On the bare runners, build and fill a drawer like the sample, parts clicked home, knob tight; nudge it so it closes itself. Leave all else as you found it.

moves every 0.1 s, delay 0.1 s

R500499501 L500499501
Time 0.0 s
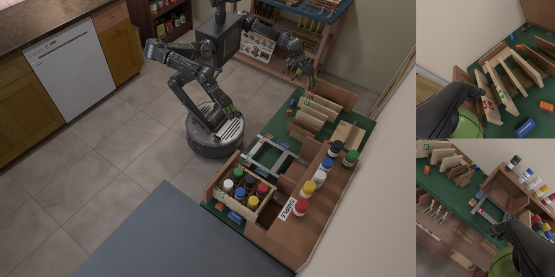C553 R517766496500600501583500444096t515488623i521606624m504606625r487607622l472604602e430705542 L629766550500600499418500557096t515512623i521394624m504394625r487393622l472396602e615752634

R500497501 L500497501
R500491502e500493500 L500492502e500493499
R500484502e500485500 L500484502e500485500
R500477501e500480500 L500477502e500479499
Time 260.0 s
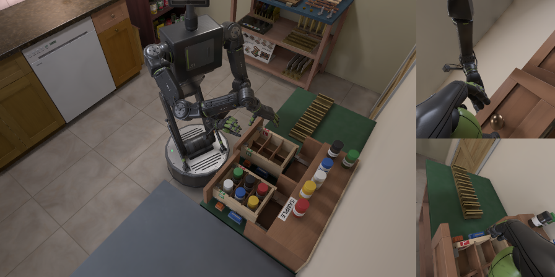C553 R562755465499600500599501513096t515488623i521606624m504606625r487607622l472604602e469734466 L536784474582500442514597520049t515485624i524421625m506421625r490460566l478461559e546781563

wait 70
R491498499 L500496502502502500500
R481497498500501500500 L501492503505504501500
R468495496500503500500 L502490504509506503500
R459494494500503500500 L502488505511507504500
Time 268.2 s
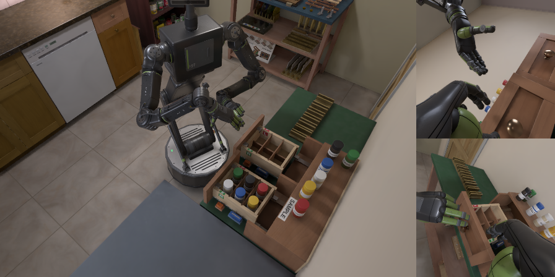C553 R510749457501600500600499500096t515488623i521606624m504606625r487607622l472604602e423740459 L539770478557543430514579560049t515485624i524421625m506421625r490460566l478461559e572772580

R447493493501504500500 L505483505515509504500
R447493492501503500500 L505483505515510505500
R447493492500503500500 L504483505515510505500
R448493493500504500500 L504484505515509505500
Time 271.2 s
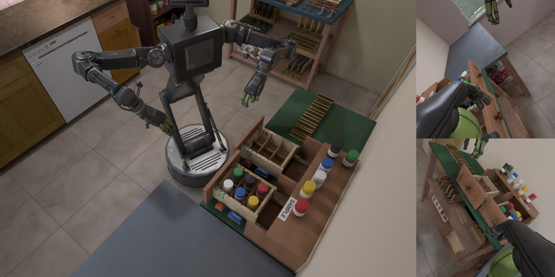C553 R443741446501600501599499484096t515488623i521606624m504606625r487607622l472604602e362690495 L546740489498600498556503582049t515485624i524421625m506421625r490460566l478461559e601721566

hold
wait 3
B501500502
B508501509
B519503521
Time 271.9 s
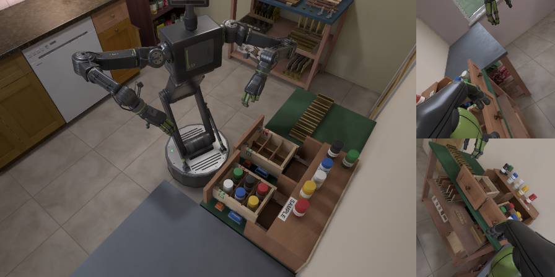C553 R445741445501600500599499485096t515488623i521606624m504606625r487607622l472604602e364690493 L546740489498600498556503583049t515485624i524421625m506421625r490460566l478461559e602721567

B531505534
L506502496501500500500 B540507545
B548509553
B553511558
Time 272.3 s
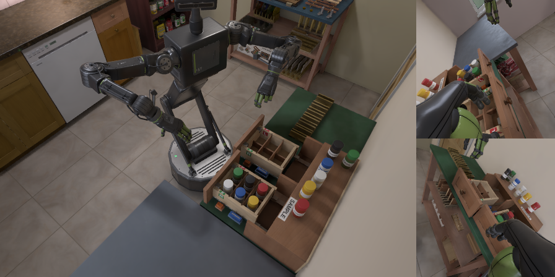C553 R472741430501600501600499498096t515488623i521606624m504606625r487607622l472604602e385691467 L567740486499600498545502589049t515485624i524421625m506421625r490460566l478461559e612721570

B554511560
B552510558
B547509553
B540508546
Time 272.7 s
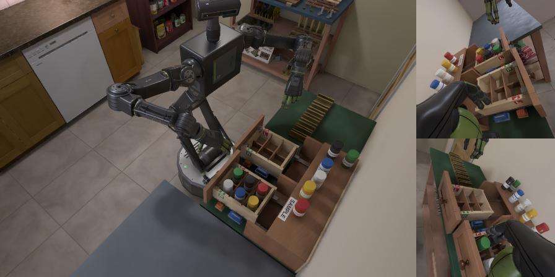C553 R512741415500600501599500515096t515488623i521606624m504606625r487607622l472604602e419690438 L596740487499600498529502596049t515485624i524421625m506421625r490460566l478461559e625721578

B531506536
L497498503 B521504524
B510502510
hold
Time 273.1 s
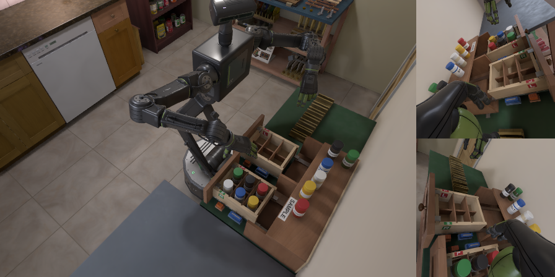C553 R531741411500600501597500522096t515488623i521606624m504606625r487607622l472604602e435689427 L609740489499600498521502598049t515485624i524421625m506421625r490460566l478461559e630720582

hold
hold
hold
hold
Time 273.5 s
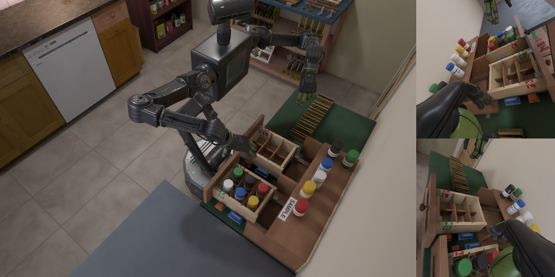C553 R528741412500600501598499522096t515488623i521606624m504606625r487607622l472604602e435690427 L607740489500600498522502598049t515485624i524421625m506421625r490460566l478461559e630721582

hold
hold
hold
hold
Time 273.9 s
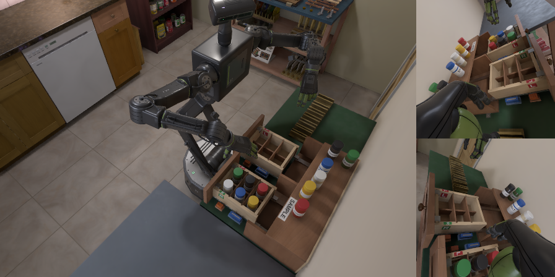C553 R529741411500600501598499522096t515488623i521606624m504606625r487607622l472604602e435690427 L608740489499600498522502598049t515485624i524421625m506421625r490460566l478461559e630721582

hold
hold
hold
hold
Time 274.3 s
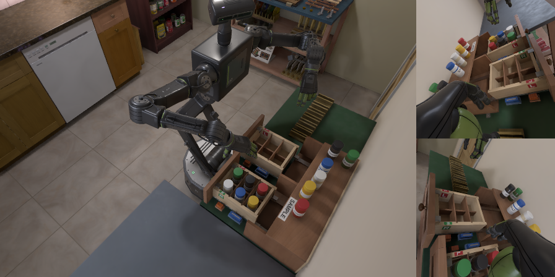C553 R529741411500600501598499522096t515488623i521606624m504606625r487607622l472604602e435690427 L608740489499600498522502598049t515485624i524421625m506421625r490460566l478461559e630721582

hold
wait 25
Ri501500500m501500500r500484501l500495502
Ri502500500r500456492l502471507
Rm502500500r502437465l506442492
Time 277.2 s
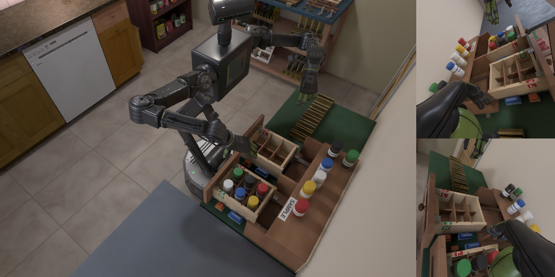C553 R529741411500600501598499522096t515488623i522606624m504606625r487598623l472601604e435690427 L608740489499600498522502598049t515485624i524421625m506421625r490460566l478461559e630721582

Ri502500500r503451448l507441464
Rr502477456l505465455
Rl501491468
Rr500500495l500500488
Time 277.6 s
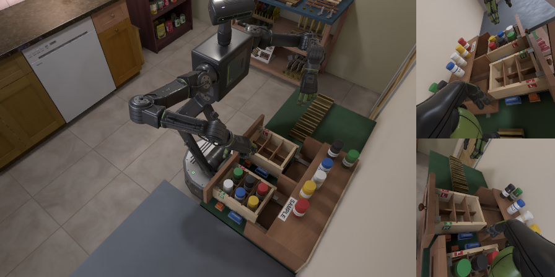C553 R529741411500600501598499522096t515488623i524605624m506606625r490540572l479538569e435690427 L608740489499600498522502598049t515485624i524421625m506421625r490460566l478461559e630721582

Rr500500498
Rr500500498l501500498
Rl501500498
Rr500500498
Rl500500498
hold
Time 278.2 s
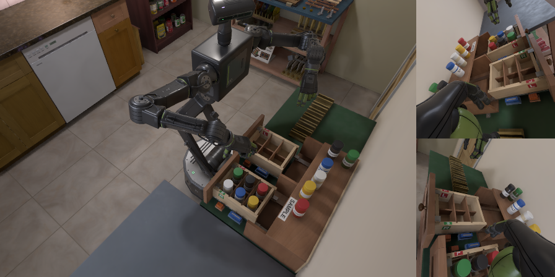C553 R529741411500600501598499522096t515488623i524605624m506606625r490540567l479539560e435690427 L608740489499600498522502598049t515485624i524421625m506421625r490460566l478461559e630721582

hold
Rl500501499
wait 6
R506498498500501500500t500511502i500486501m500489500
R513497495500502500500i500485501m500488500
R516497493m500488500
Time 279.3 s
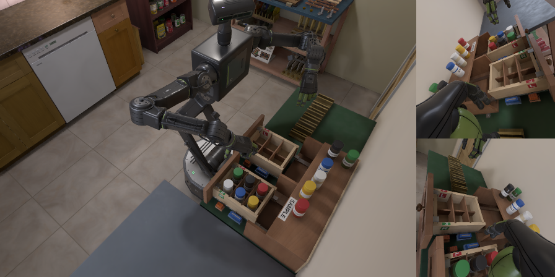C553 R532740410500600501598499521085t515495624i524594626m506598625r490540567l478539560e437694424 L608740489499600498522502598049t515485624i524421625m506421625r490460566l478461559e630721582

R515496492500502500500t500506500m500495500e522565478
R515496492500503500500m500495500e532580480
R516496491500504500500t499504500e538563484
R523495489500504501500t500503500i500498500r500501499e543539485
